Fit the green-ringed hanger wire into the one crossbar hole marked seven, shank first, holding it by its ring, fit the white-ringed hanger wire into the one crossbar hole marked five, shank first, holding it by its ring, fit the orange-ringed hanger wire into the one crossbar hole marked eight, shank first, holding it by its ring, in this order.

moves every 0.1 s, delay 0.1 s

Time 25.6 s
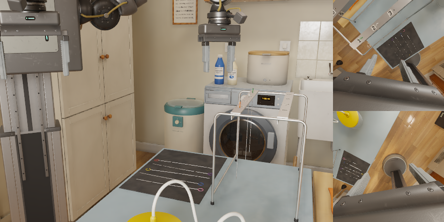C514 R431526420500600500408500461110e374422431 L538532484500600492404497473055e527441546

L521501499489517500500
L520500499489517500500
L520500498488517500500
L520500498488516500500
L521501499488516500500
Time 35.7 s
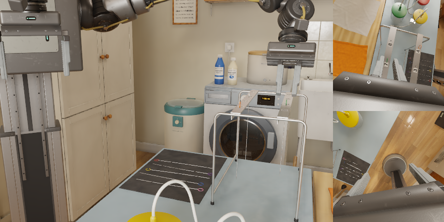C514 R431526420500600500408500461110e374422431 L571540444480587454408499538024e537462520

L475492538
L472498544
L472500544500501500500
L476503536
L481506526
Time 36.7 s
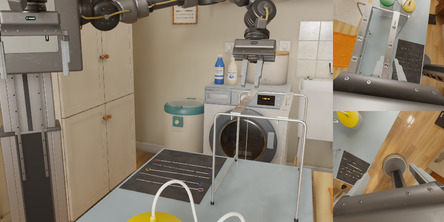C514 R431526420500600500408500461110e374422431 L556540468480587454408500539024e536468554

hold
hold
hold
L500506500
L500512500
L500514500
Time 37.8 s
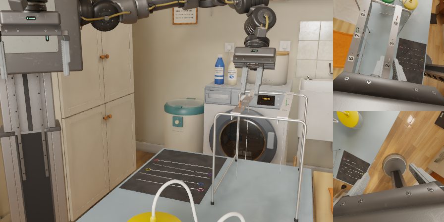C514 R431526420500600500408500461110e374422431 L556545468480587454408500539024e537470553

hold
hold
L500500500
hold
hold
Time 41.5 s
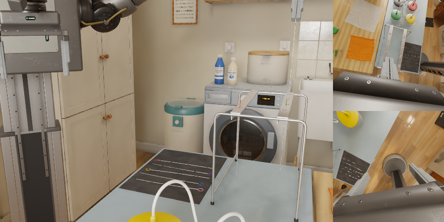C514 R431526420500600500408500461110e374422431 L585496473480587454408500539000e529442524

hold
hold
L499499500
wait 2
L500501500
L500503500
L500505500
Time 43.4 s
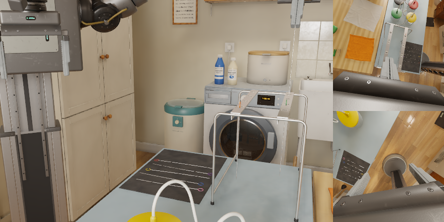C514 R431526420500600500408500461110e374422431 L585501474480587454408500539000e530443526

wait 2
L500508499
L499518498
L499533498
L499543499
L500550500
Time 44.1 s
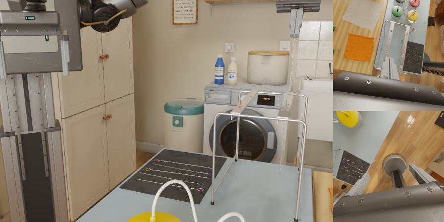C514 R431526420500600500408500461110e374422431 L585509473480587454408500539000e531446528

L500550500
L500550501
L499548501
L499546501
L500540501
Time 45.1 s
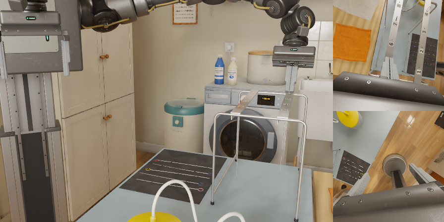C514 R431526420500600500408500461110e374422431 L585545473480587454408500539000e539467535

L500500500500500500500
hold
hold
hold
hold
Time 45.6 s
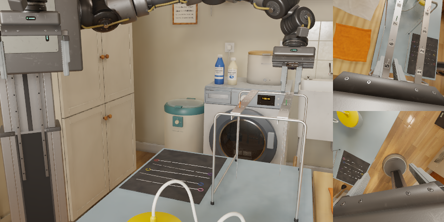C514 R431526420500600500408500461110e374422431 L585545473480587454408500539023e539467535

hold
L500492500
L499485499
L492477494
L483476487
L471482477
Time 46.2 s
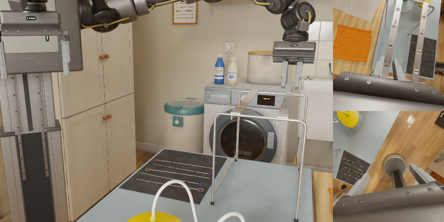C514 R431526420500600500408500461110e374422431 L584541473480587454408500539023e538464535

L462492469
L457499465
L456500463
L456500464
L456500464
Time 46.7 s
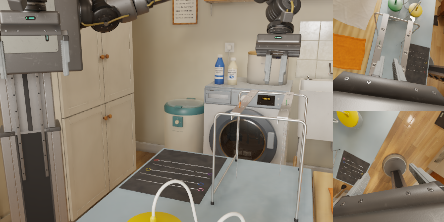C514 R431526420500600500408500461110e374422431 L567536458481587454408500539023e537461538

L456499465
L457499465
L464501471
L472504478
L484508487
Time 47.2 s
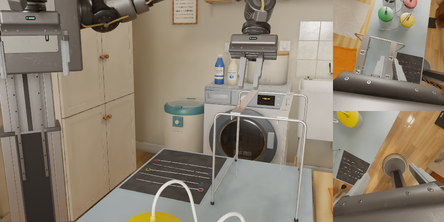C514 R431526420500600500408500461110e374422431 L547537441481587454408500539023e536458531

L494510495
L499507499
hold
hold
hold
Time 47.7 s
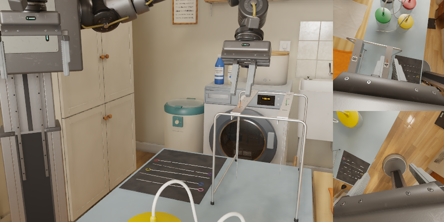C514 R431526420500600500408500461110e374422431 L543540438480587454408500539023e537459528

L499506500
L500512500
L500515500
L501512500
L500507500
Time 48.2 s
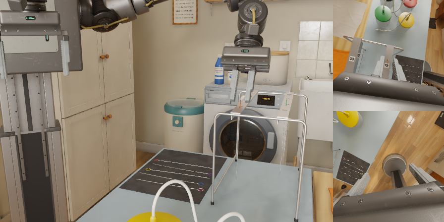C514 R431526420500600500408500461110e374422431 L543544438480587454408500539023e537461527

hold
hold
L499499500500500500477
hold
L500500500
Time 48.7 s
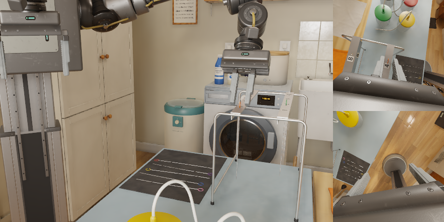C514 R431526420500600500408500461110e374422431 L542545438480587454408500539021e537461527

hold
hold
hold
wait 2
L499492500
L499483500
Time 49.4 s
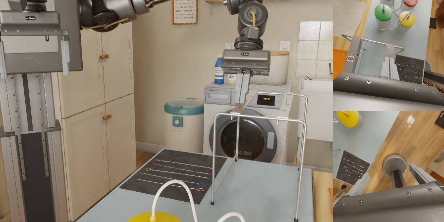C514 R431526420500600500408500461110e374422431 L543545438480587454408500539000e537461527

L499468499
L499459499
L499452499
L499451499
L499451500
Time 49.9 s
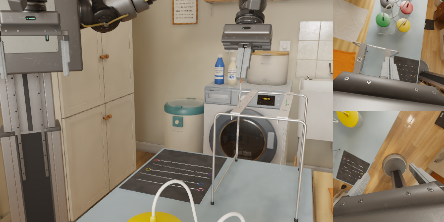C514 R431526420500600500408500461110e374422431 L542528437480587454408500539000e535455529

L500452500
L500452500
L500451500
L500453501
L501457500
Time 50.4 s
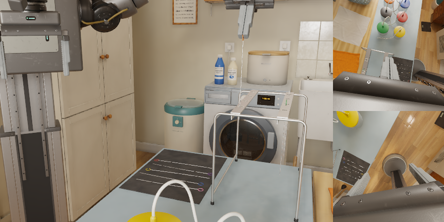C514 R431526420500600500408500461110e374422431 L543504437480587454408500539000e530443530

L507466497
L516476493
L530488486
L541496481
L544501480
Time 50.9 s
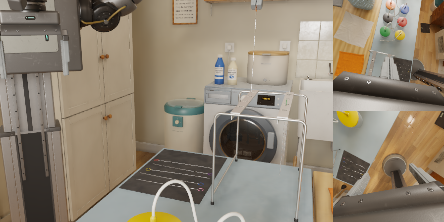C514 R431525420500600500408500461110e374422431 L551491434480587454408500539000e524435523

L540503482
L528507487
L516510493
L506511498
L502510501
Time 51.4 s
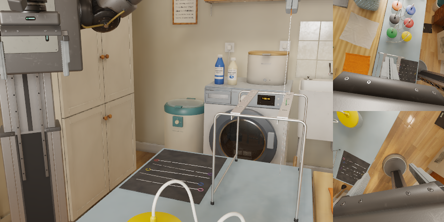C514 R431526420500600500408500461110e374422431 L565494428480587455408499539000e523439504

L500507501
hold
hold
hold
hold
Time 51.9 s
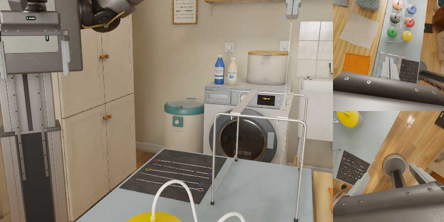C514 R431526420500600500408500461110e374422431 L566496428480587454408500539000e524441504

L500501500
L501503500
L501505500
L501505500
L500505500
L500505500
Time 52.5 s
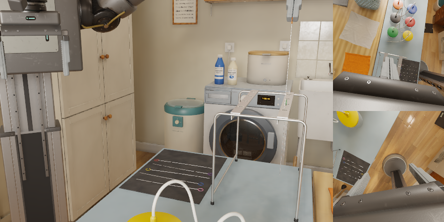C514 R431526420500600500408500461110e374422431 L566498428480587454408500539000e525442505

L499505500
L499505500
L499504500
hold
L500500500
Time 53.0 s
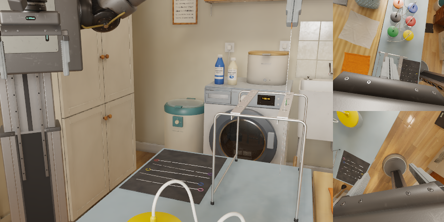C514 R431526420500600500408500461110e374422431 L566500428480587454408500539000e526443505

hold
hold
L499508500
L499519499
L499533499
L500543500
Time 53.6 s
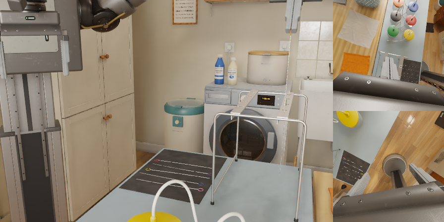C514 R431526420500600500408500461110e374422431 L566505427480587454408500539000e527444506

L500549500
L500550500
L500549500
L499548500
L500546501
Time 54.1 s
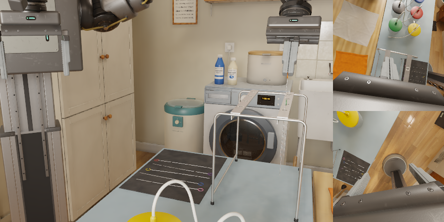C514 R431526420500600500408500461110e374422431 L566529427480587454408500539000e532455508

L500541501
L500529502
L500518501
L500508500
L499504500500500500523
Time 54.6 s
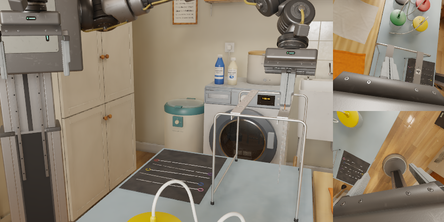C514 R431526420500600500408500461110e374422431 L566545428480587454408500539000e535465508

L499501500
hold
hold
hold
L500500500
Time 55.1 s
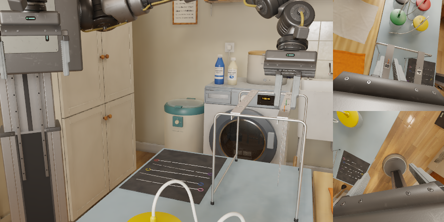C514 R431526420500600500408500461110e374422431 L566545428480587454408499539023e536466508

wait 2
L500493500
L499486500
L498472501
L495463504500500500540
L487458511500500500540
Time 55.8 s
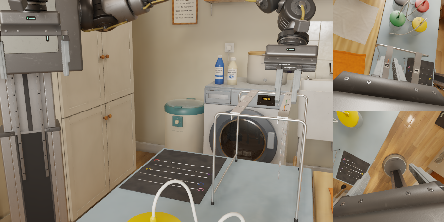C514 R431526420500600500408500461110e374422431 L566540428480587454408499539023e535463509

L478461518500500500540
L473466522500500500540e500482537
L473472523501500500540
L478480519501500500540
L485487512501500500536
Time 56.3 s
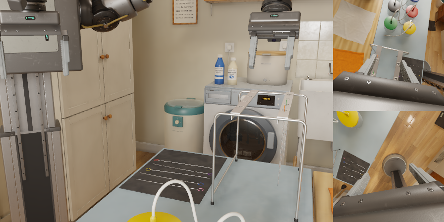C514 R431525420500600500408500461110e374422431 L556522436481587454408500539074e534453523

L493494505
L497498501
hold
hold
hold
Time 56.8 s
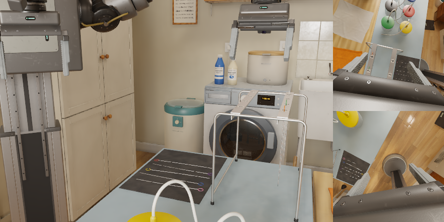C514 R431526420500600500408500461110e374422431 L552519439481587454408500539110e534451527

hold
hold
hold
hold
hold
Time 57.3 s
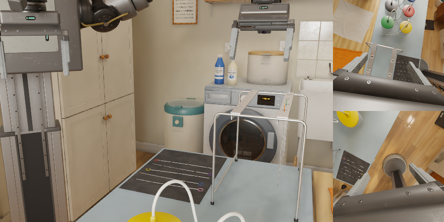C514 R431526420500600500408500461110e374422431 L552519439481587455408500539110e534451527

hold
hold
hold
hold
hold
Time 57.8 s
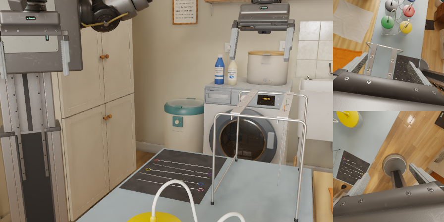C514 R431526420500600500408500461110e374422431 L552519439481587455408500539110e534451527

done
